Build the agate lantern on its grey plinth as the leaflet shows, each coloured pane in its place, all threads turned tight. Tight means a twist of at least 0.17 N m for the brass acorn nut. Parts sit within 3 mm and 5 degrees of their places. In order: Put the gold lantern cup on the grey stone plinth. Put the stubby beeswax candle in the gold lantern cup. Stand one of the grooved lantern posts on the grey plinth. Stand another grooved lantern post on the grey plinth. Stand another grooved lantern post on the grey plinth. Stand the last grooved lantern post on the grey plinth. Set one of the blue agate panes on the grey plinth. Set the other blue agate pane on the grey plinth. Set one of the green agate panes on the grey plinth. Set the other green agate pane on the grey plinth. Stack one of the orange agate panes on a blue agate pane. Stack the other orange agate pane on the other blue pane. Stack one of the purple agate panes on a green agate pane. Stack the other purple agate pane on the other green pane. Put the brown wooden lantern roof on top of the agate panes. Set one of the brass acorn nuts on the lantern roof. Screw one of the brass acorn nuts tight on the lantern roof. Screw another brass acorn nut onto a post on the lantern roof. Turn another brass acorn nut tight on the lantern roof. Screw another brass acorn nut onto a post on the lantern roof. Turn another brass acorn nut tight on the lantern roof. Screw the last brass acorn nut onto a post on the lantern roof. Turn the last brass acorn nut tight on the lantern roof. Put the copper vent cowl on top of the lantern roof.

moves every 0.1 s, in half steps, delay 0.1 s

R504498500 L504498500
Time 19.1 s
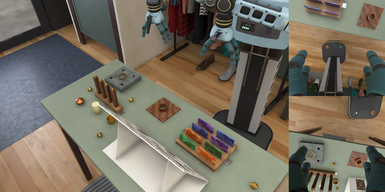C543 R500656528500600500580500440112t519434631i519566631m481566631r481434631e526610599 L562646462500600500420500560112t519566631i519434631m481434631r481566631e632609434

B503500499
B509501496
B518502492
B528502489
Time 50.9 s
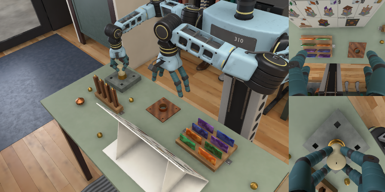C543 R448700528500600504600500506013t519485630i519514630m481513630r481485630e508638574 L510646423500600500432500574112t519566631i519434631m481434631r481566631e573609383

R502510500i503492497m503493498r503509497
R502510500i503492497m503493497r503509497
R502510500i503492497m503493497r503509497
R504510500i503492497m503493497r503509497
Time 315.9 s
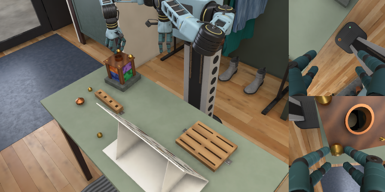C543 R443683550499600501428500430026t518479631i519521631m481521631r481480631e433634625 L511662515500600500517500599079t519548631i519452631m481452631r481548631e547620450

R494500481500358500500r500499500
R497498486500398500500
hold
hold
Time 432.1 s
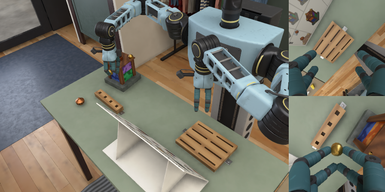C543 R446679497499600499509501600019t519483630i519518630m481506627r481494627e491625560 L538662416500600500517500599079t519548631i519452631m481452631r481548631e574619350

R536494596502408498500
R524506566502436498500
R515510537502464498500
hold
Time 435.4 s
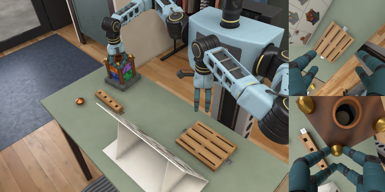C543 R450683510500600499597500522019t518482630i519518630m481506627r481494627e503622565 L538662416500600500517500599079t519548631i519452631m481452631r481548631e574619350

R480500504498646500500e490502497
R481500508500648500500e492498497
R485500513500648500500e498498500
R486500517500648500500e500498500
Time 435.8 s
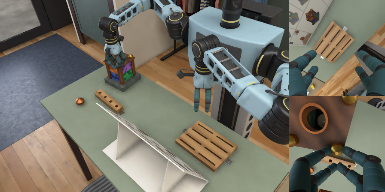C543 R446683511499600499577500436019t519483630i519518630m481506627r481494627e501622565 L538662416500600500517500599079t519548631i519452631m481452631r481548631e574619350

R490500519500646500500e502496500
R494500522500646500500e504496500
R500500522500646500500e510494503
R504500520500640500500e512494503
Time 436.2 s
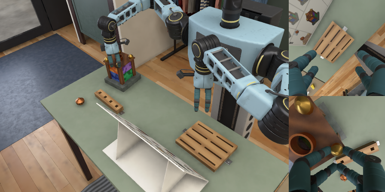C543 R444683513499600499516500401019t519483630i519518630m481506627r481494627e502621565 L538662416500600500517500599079t519548631i519452631m481452631r481548631e574619350

R505500516500602500500
R503500508500550500500t500510497i500484494m500493497r500506497
R502498496500474502500t500503499i500494498m500498499r500502499
R501498486500410502500t500499500i500501500m500501500r500499500
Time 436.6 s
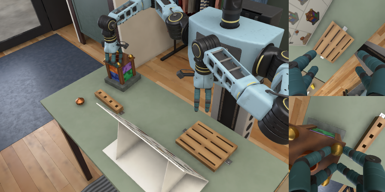C543 R445683516499600500469500405019t519482630i519518630m481506627r481494627e503620565 L538662416500600500517500599079t519548631i519452631m481452631r481548631e574619350

R502498478500368502500t500497500i500503500m500503500r500497500e488506497
R506498476500348500500t500497500i500503500m500503500r500497500e486510497
R512498477500342500500e488510497
R516498479500340502500t500501500e496508500
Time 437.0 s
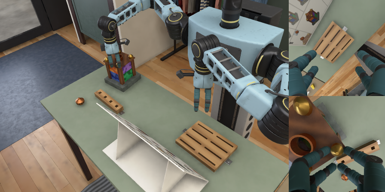C543 R445683513499600499534500406025t519480630i519521631m481509627r481491627e502621565 L538662416500600500517500599079t519548631i519452631m481452631r481548631e574619350

R520498482500340502500t500501500i500499500m500506501r500494501e502504502
R523498486500340502500t500500501i500499500m500509502r500491502e502504500
R527498492500340500500i500500501m500509503r500491503e504502500
R528498499502340500500m500507503r500493503e510502503
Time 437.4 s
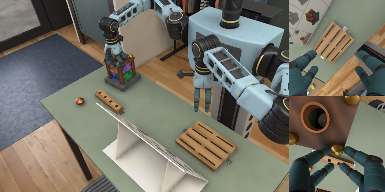C543 R447683510499600498595500468025t519480631i519521631m481515629r481485628e502622565 L538662416500600500517500599079t519548631i519452631m481452631r481548631e574619350

R528500502500340500500t500499500i500501500m500505502r500495502e512502503
R525498508500338500500e519502508
R523498512500338500500e518502506
R519498516500340502500e520502506
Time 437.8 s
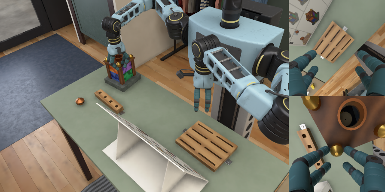C543 R451683510501600499584500554027t519479631i519522631m481520631r481480631e504622566 L538662416500600500517500599079t519548631i519452631m481452631r481548631e574619350

R514500519500340500500m500501500e518500506
R510500523500340500500r500499500e518504506
R506500525500340500500e518502506
R502498524500348500500e514500503
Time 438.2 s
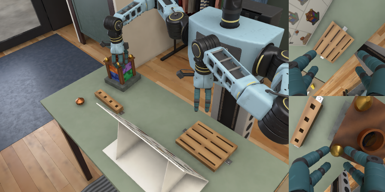C543 R453683514502600500511500599027t519478631i519522631m481521631r481479631e507622566 L538662416500600500517500599079t519548631i519452631m481452631r481548631e574619350

R501498516500390500500e508504503
R501498508500436500500e502500500
Re500502500
hold
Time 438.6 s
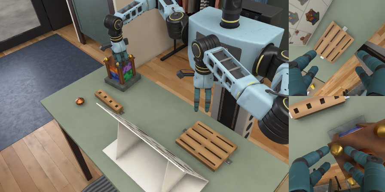C543 R453683516502600501454500589027t519478631i519522631m481521631r481478631e509623567 L538662416500600500517500599079t519548631i519452631m481452631r481548631e574619350

hold
hold
Rt500505500i500496500m500495500r500505500
hold
Rt500505500i500496500m500495500
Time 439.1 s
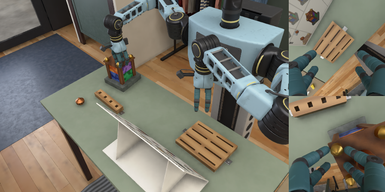C543 R453683516502600501453500588026t519479631i519521631m481521631r481479631e509623567 L538662416500600500517500599079t519548631i519452631m481452631r481548631e574619350

Rt499500500i500501500m500496500r500504500
Rt499506498i500492498m500493498r500506498
Rt500511495i500484494m500486494r500513494
R502500500500508500500t500515494i500478491m500482491r500518492
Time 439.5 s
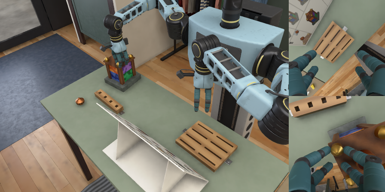C543 R453683516502600501453500588022t518482631i519520631m481515631r481485631e509623567 L538662416500600500517500599079t519548631i519452631m481452631r481548631e574619350

R505500494500550500500m500486493
R507498487500598500500t500514495i500479491
R506498480500634500500e492498499
R502498476500652500500e486498497
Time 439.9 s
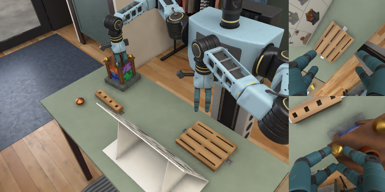C543 R453683515502600500473500596018t518483631i519518631m481506627r481494627e509622567 L538662416500600500517500599079t519548631i519452631m481452631r481548631e574619350

R496498478500658500500e480502494
R492498479500660500500e482500496
R487498483500660500500e477500492
R485498485500660500500e480498494
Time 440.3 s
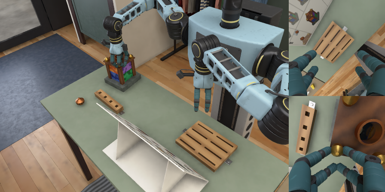C543 R453683512502600499555500584018t518483631i519518631m481506627r481494627e506622566 L538662416500600500517500599079t519548631i519452631m481452631r481548631e574619350

R483498490500660500500e482498494
R480498494500662500500e482500494
R480498500500662500500e484500495
R479498506500662500500e490498497
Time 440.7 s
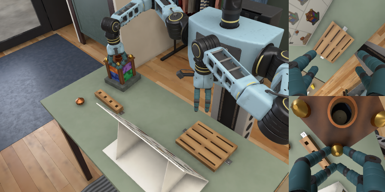C543 R449683510500600498600500510018t518483631i519518631m481506627r481494627e503622565 L538662416500600500517500599079t519548631i519452631m481452631r481548631e574619350

R481498510500660500500e492498497
R485498515500660500500e496496498
R488498519500660500500e502494500
R492498521500660500500e504494500
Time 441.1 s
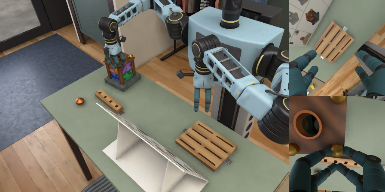C543 R446683511499600498570500428018t519483631i519518631m481506627r481494627e502622565 L538662416500600500517500599079t519548631i519452631m481452631r481548631e574619350

R498498522500660500500e510492503
R502498522500652500500e508494501
R505498516500612500500
R503498508500556500500t500510496i499484494m500493497r500507497
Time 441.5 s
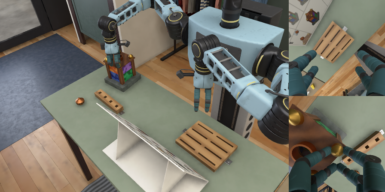C543 R445683515498600500480500402018t519483631i519518631m481506627r481494627e503620565 L538662416500600500517500599079t519548631i519452631m481452631r481548631e574619350

R502498496500478500500t500504499i500494498m500498499r500502499
R499496486500412500500t500499500i500501500m500501500r500499500
R502496480502368500500t500497500i500503500m500503500r500497500e486508497
R506496476502348500500t500496500i500503500m500503500r500497500e486510497
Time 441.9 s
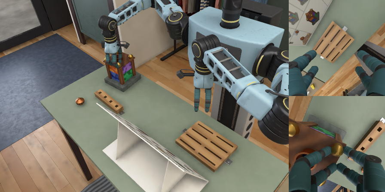C543 R445683515498600500483500401020t519483631i519519631m481507627r481493627e503620565 L538662416500600500517500599079t519548631i519452631m481452631r481548631e574619350

R512498477500342502500r500497500e494510499
R516498479500340500500t500499500m500502500e494510499
R522498484500340500500i500499500m500506502r500494502
R523498486500340500500i500499500m500509503r500492503
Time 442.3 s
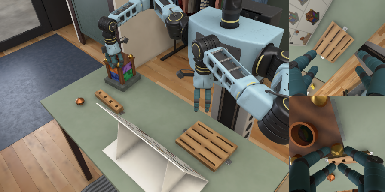C543 R446683511499600499563500422026t519479631i519522631m481509627r481490627e502622565 L538662416500600500517500599079t519548631i519452631m481452631r481548631e574619350

R527500492500340500500t500499500m500509503r500491503
R526500496500340500500m500507502r500493502e512504505
R528498502500340500500m500505501e517506508
R525498508500340500500i500501500m500503501r500497501e516508505
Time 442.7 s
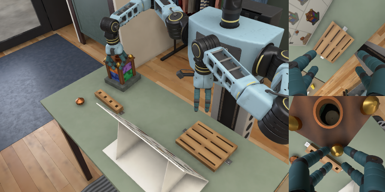C543 R449683510500600498600500501026t519479631i519521631m481518630r481482630e503622565 L538662416500600500517500599079t519548631i519452631m481452631r481548631e574619350

R523498514500340500500m500502501e520500506
R519498516500338500500e518502506
R516500520500338500500e520502506
R510500523500340500500e521502508
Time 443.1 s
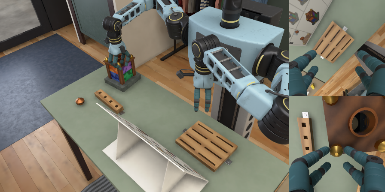C543 R452683511501600499562500578027t519478631i519522631m481521631r481479631e506622566 L538662416500600500517500599079t519548631i519452631m481452631r481548631e574619350

R506500525500340500500e518502506
R502498524500348500500e516502505
R501498516500390500500
R501498508500436500500
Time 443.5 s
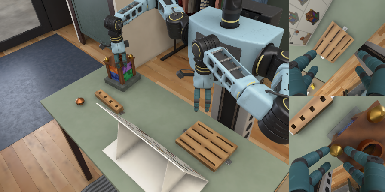C543 R453683515502600500479500598027t519478631i519522631m481521631r481479631e509623567 L538662416500600500517500599079t519548631i519452631m481452631r481548631e574619350

hold
hold
hold
hold
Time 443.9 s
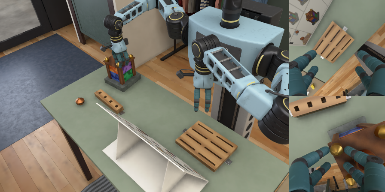C543 R453683516502600501453500588027t519478631i519522631m481521631r481479631e509623567 L538662416500600500517500599079t519548631i519452631m481452631r481548631e574619350

Rt500504500i500496500m500495500r500505500
hold
Rt500504500i500496500m500495500r500505500
Rt500499500i500496500m500496500r500504500
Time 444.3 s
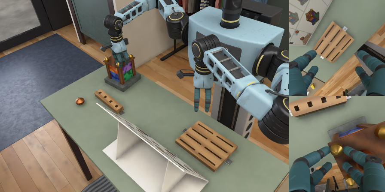C543 R453683516502600501453500588023t519481631i519519631m481518631r481483631e509623567 L538662416500600500517500599079t519548631i519452631m481452631r481548631e574619350

Rt500503499i500495498m500495498r500504498
Rt500508497i500487495m500488495r500511495
R502500500t500514495i500481492m500482492r500518492
Rt500514495i500481492m500484493r500516493
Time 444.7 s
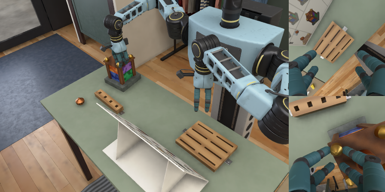C543 R453683516502600501453500588019t519482630i519517630m481507627r481493627e509623567 L538662416500600500517500599079t519548631i519452631m481452631r481548631e574619350

R502498498500508500500t500514495i500480492
R505498492500550500500
R505498484500598500500e494498499
R506498478500634500500e492500499
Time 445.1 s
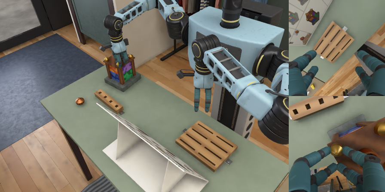C543 R453683516502600501465500594018t519482630i519517630m481506627r481494627e509623567 L538662416500600500517500599079t519548631i519452631m481452631r481548631e574619350

R502498476500652500500e486500497
R496498478500658500500e484500497
R492498479500660500500e480500494
R488498481500660500500e482500496
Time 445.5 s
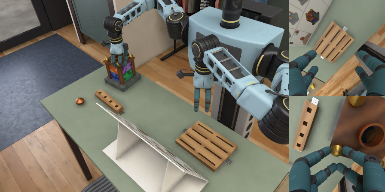C543 R453683512502600499545500589018t519482630i519517630m481506627r481494627e507622566 L538662416500600500517500599079t519548631i519452631m481452631r481548631e574619350

R483498484500660500500e477498492
R481498490500660500500e479498492
R480498494500662500500e481498492
R480498500500662500500e486498495
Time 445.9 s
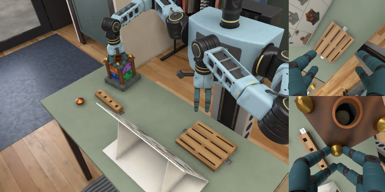C543 R450683510501600498598500521018t519483630i519517630m481506627r481494627e503622565 L538662416500600500517500599079t519548631i519452631m481452631r481548631e574619350

R479498506500662500500e488498495
R483498511500660500500e494496497
R485498515500660500500e498498500
R488498519502660500500e500494500
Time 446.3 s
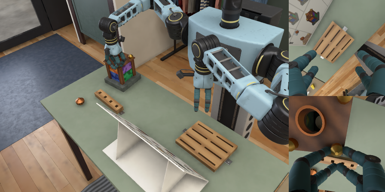C543 R446683511499600498577499437018t519483630i519517630m481506627r481494627e502622565 L538662416500600500517500599079t519548631i519452631m481452631r481548631e574619350

R492498521502660500500e502494500
R498498524502660500500e512494505
R504498524500652500500e514492503
R505498516500612502500e510498503
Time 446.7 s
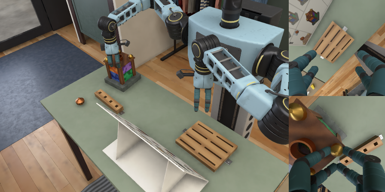C543 R445683514499600500500500400018t519483630i519517630m481506627r481494627e502621565 L538662416500600500517500599079t519548631i519452631m481452631r481548631e574619350

R505498509500556500500t500510497i500485494m500493497r500507497e506498503
R502496496500478500500t500503499i500495498m500498499r500502499e496504500
R501496486500412500500t500499500i500501500m500501500r500499500
R502496478500368500500t500497500i500503500m500503500r500497500
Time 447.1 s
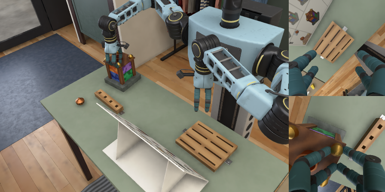C543 R445683515499600500475500403020t519482630i519518630m481506627r481493627e503621565 L538662416500600500517500599079t519548631i519452631m481452631r481548631e574619350

R506496476500348502500t500497500i500503500m500503500r500497500
R512498477500342502500e492508497
R516498479500340502500e496512500
R520498484500340500500t500501500i500499500m500507501r500494501
